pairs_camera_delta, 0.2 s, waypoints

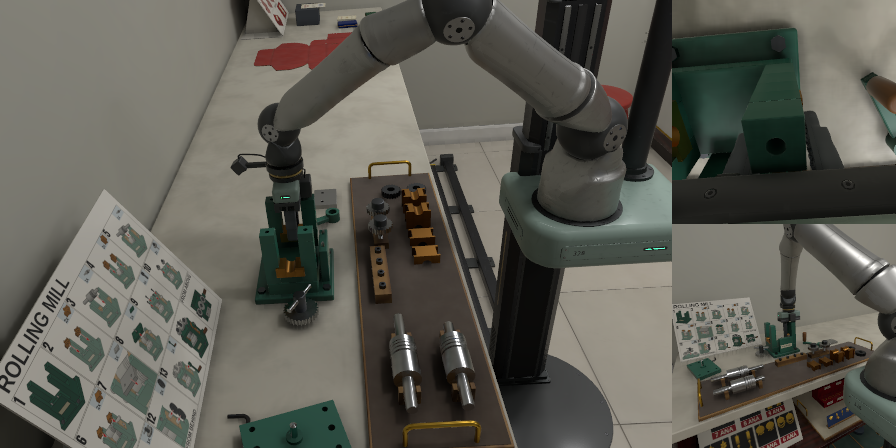R -85 8 1132, 7 83 56, -1 -56 83, 33. Base. Camera 718, -7 -83 -56

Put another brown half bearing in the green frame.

position x=+0 y=+1 z=+1 grip=+15 | base forward=+0 left=+0 turn_left=+0.0
